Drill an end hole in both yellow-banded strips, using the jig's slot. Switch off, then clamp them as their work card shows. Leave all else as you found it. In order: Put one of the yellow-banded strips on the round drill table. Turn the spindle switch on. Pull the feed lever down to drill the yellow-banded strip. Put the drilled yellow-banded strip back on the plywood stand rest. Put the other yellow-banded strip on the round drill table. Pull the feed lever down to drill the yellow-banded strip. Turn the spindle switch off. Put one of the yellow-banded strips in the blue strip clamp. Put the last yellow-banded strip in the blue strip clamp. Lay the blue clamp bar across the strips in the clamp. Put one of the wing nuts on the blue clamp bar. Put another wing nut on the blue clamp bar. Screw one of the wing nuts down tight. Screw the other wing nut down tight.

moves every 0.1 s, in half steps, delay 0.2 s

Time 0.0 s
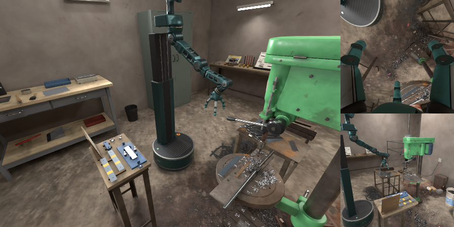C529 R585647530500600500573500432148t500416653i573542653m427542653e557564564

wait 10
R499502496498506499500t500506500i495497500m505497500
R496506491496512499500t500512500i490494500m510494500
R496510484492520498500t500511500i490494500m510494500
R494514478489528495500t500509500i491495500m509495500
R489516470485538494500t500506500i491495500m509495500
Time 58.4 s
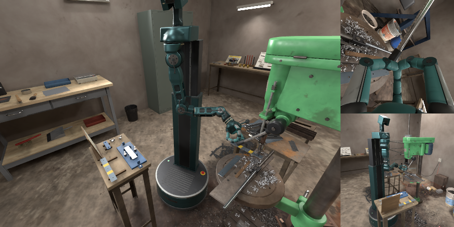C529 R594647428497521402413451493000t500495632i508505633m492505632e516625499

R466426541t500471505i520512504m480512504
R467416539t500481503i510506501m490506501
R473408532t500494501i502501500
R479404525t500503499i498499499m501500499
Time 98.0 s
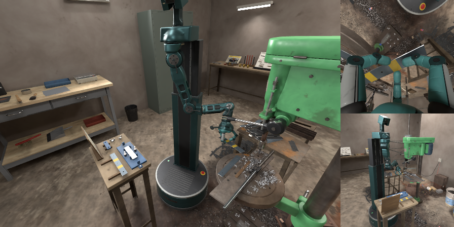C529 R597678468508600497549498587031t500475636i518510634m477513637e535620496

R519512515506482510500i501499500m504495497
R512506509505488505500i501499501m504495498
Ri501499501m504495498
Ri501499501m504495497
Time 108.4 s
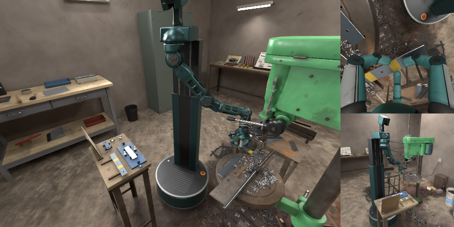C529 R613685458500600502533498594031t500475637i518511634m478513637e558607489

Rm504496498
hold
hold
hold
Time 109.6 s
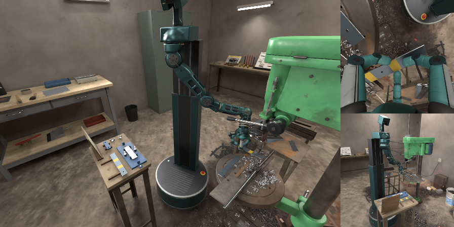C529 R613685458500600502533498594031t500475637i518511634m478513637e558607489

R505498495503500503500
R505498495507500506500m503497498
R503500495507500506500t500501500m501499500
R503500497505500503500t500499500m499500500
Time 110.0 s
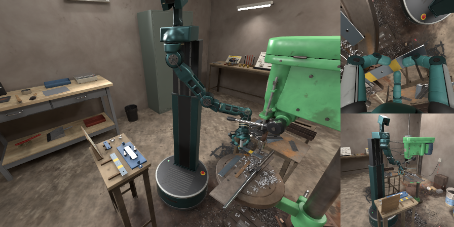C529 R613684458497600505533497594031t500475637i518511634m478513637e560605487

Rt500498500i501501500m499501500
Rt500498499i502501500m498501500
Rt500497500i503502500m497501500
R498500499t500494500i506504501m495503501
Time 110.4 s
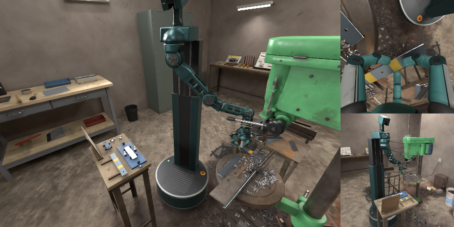C529 R614685458496600507533495594034t500473637i519511634m476514637e562603486

Rt500495500i507504501m496502500
hold
Ri503502501
Rm500500499
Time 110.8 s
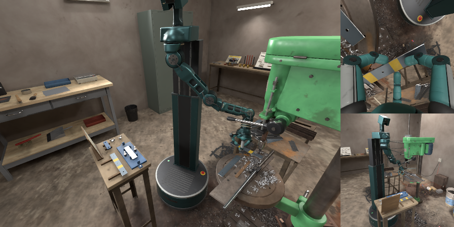C529 R613685458496600507533495594046t500468636i526515635m472516637e562603486

hold
hold
hold
hold
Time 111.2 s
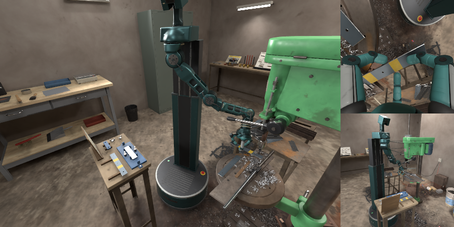C529 R613685458496600507533495594047t500468636i527515636m472516636e562603486

hold
hold
hold
hold
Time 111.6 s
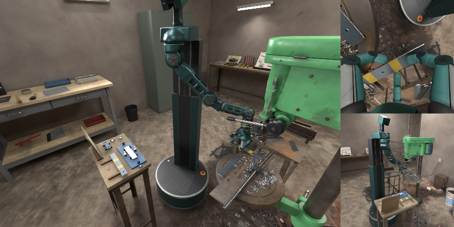C529 R613685458496600507533495594047t500468636i527515636m472516636e562603486

hold
hold
hold
hold
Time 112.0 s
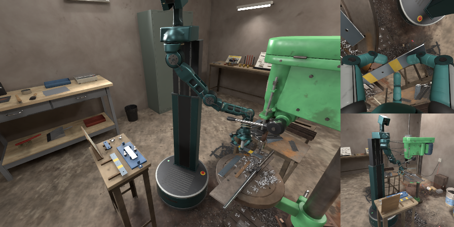C529 R613685458496600507533495594047t500468636i527515636m472516636e562603486

hold
hold
hold
hold
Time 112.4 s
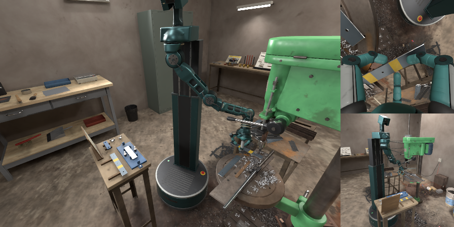C529 R613685458496600507533495594047t500468636i527515636m472516636e562603486

hold
hold
hold
hold
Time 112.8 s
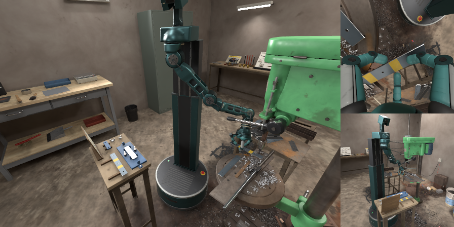C529 R613685458496600507533495594047t500468636i527515636m472516636e562603486

hold
hold
R499484502t500501500i499499500m501499500
R496464507t500505500i496498500m504498500
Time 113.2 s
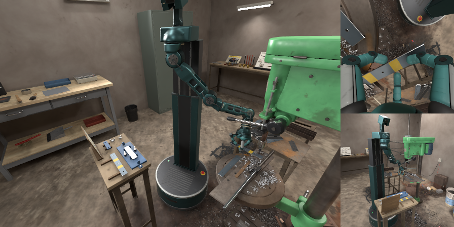C529 R613685458496600507533495594047t500468636i527515636m472516636e562603486

R485446517497500497500
R476432529493500494500i496498500m504498500
R476432529493508488500t500505500i496498500m504498500
R484440523494518478500i496498500m504498500
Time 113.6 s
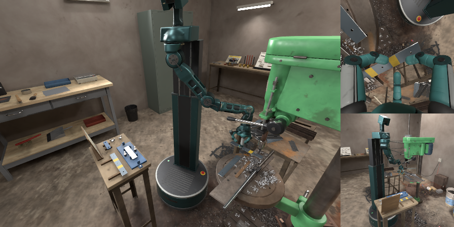C529 R612676460498600505533496594039t500472636i524514636m475514636e554610490

R494454509494530467500i496498500m504498500
R505464497494540459500t500503500i496498500m504498500
R509464490496548453500t500503500i496498500m504498500
R507460489497552448500t500503500i496498500m504498500
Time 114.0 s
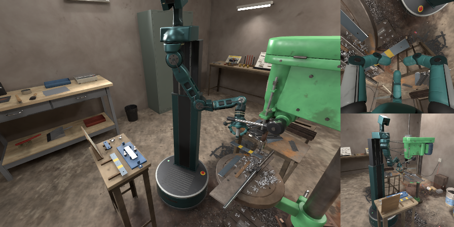C529 R610664464517598499547493588030t500476636i520511636m480512636e543617493

R505454491499554444500t500504500i496498500m504498500
R501448490500556440500t500504500i496498500m504498500
R498444491501556440500t500504500i496498500m504498500
R494440490503556441500t500504500i496498500m504498500
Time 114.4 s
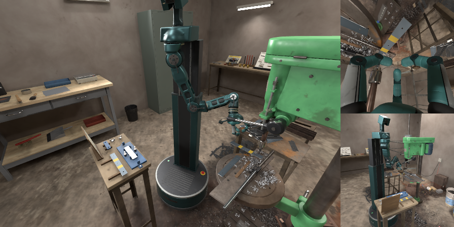C529 R612654461551584483570471565021t500480637i515509636m484509636e532621496

R490438489507556442500t500504500i496498500m504498500
R489436489508556440500t500504500i496498500m504498500
R485434488510556440500t500505500i496498500m504498500
R480434489512554441500t500505500i496498500m504498500
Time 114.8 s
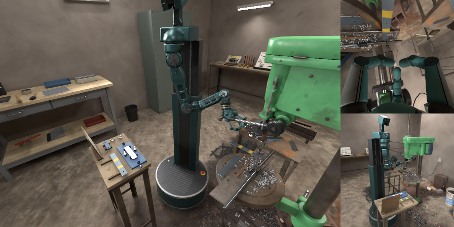C529 R611641458571558460570437533011t500485637i511506636m488507636e522624498

R478432488512554439500t500505500i496498500m504498500
R476434487513554437500t500505500i496498500m504498500
R473434485515552438500t500505500m504498500
R471438486517550438500t500502498i497498498m503498498
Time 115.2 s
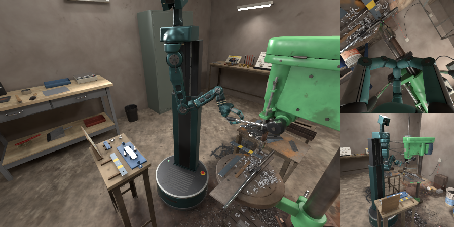C529 R606623455567527431537407499000t500491637i507504637m492504637e517625500

R469442485519550437500t500503497i495497497m505497497
R465446484519550437500t500503497
R463450482519548437500
R463456482520548435500t500504498
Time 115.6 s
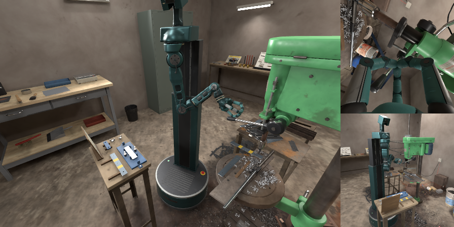C529 R599610451546511412488403481000t500492637i506504637m493504638e516625501

R462466479519546437500
R462476479520544439500
R466490481519540445500
R470500482517536453500
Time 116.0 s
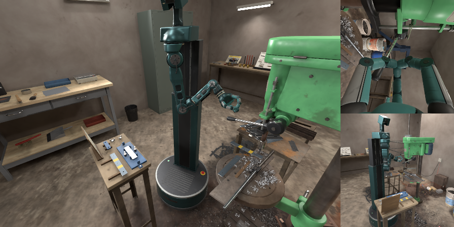C529 R590603447519510402439423480000t500492638i506504637m493504638e517625501

R474508483514530462500
R479514486512524470500
R486526490508516479500
R492538492505510489500
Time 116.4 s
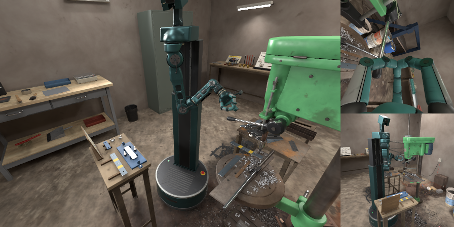C529 R584604443500518402416446490000t500492638i506504637m493504638e517625501

R495540495
R499536498501502498500t500503497i496498497
R501524498
hold
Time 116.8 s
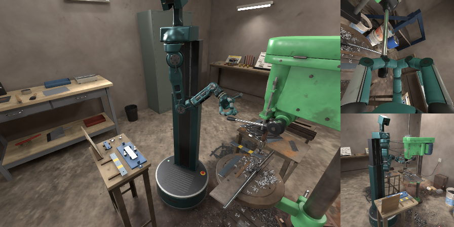C529 R583612442497521402413451493000t500492638i506504637m493504638e513625501

R500502500m504498497
hold
hold
hold
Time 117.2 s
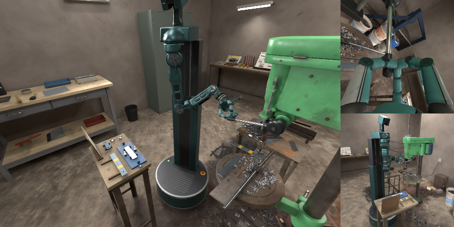C529 R583613442497520402413452493000t500492637i506504637m493504638e512625501

hold
hold
Ri497498497
hold
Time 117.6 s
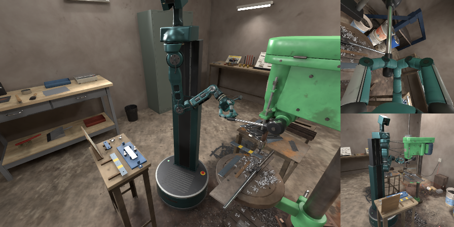C529 R583613442497521402413452493000t500492637i506504637m493504638e512625501

Rm503498497
hold
hold
hold
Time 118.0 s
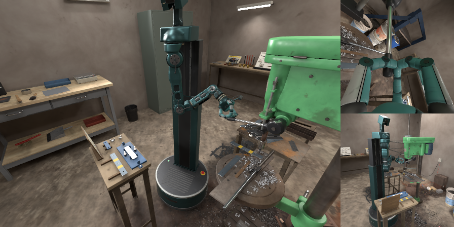C529 R583613442497521402413451493000t500492637i506504637m493504637e512625501

hold
hold
hold
Rt500502498
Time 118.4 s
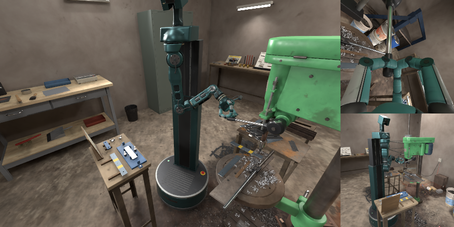C529 R583613442497521402413451493000t500492637i506504637m493504637e512625501

hold
R500502500
R501514496
R504532493
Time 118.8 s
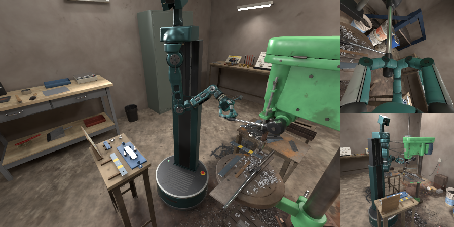C529 R583613442497521402413451493000t500492637i506504637m493504637e512625501

R507552489
R510564486
R513568483t500508494i490494491m510494491
R515566481t500515488i482489482m519489481
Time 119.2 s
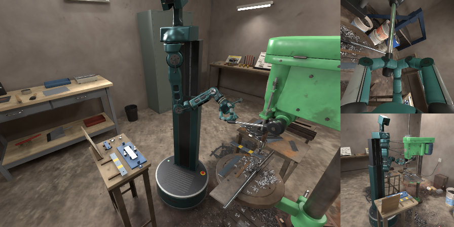C529 R584622440497520402413451493000t500492637i506504636m493504637e509625501

R512552485t500520482i476486472m524486471
R507536488t500516486i479488477m521488477
R505524489t500511490i483490483m517490483
R505518491t500507493i488493489m512493489
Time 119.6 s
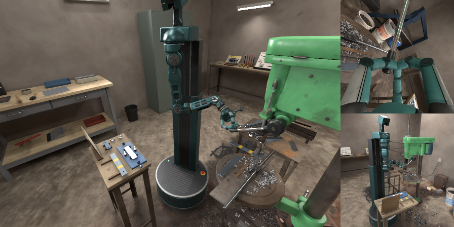C529 R587632437497520402413451493000t500494635i506503635m494504636e509625501

R503512495t500503496i493496493m507496493
R503508497t500499499i498499498m502499498
R503506497t500498500i500500499m500500499
R503506497i500500501
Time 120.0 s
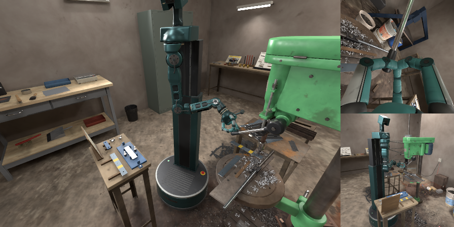C529 R588635436497520402413451493000t500493634i506504634m493504635e510625501

R503508495t500503497i493496495m508495494
Rt500510491i484491485m517490484
R504510493t500515486i479488476m522487475
hold
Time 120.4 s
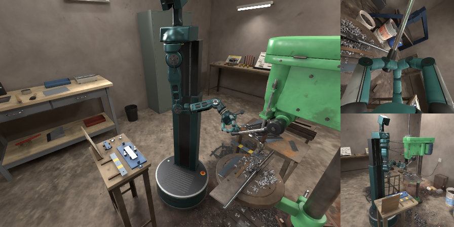C529 R588635436497520402413452493000t500493634i507504634m493504634e510625501

R502508494i479488477
R502510494t500512488i480489479m520489479
R504512493t500511489i482490481m518490481
R504512493t500510489
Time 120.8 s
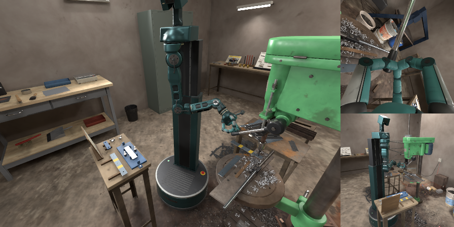C529 R588636435497520402413452493000t500494633i507504633m494504634e510625500

R504512493t500509491i484491484m516491484
R504512493t500511488i482489479m519489479
R505512491t500508491i485491484m515491484
R502512492t500511488i482489479m518489479
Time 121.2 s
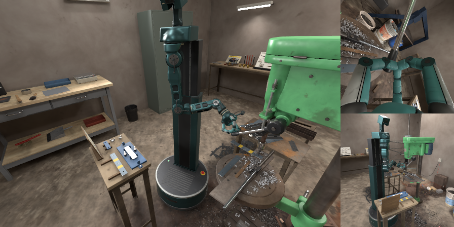C529 R588637435497520402413452493000t500494633i507504633m494504633e510625500

R502512492t500509490i483490482m516491482
R504512493t500507492i485491485m514492485
R504512493
R504510493t500489504i509505504m491505504
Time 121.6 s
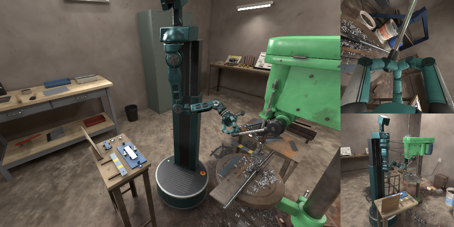C529 R589637435497520402413452493000t500494632i507504632m493504633e510625500

R505512491t500493505i506503505m494503505
Rt500492505i507504505m494504505
R502510492t500492505i507504505
R501510490t500493505i503501502m500500501
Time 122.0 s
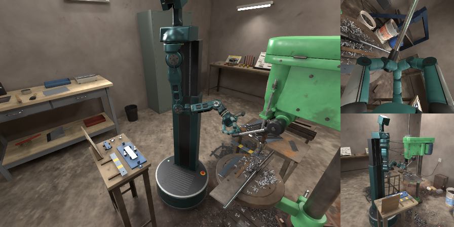C529 R589638435497520402413452492005t500492631i509505633m489507636e511625500

R501510490m501499500
R501512490t500491505m502499500
R501512490t500492505i498499500m503498500
R501512490i498499500
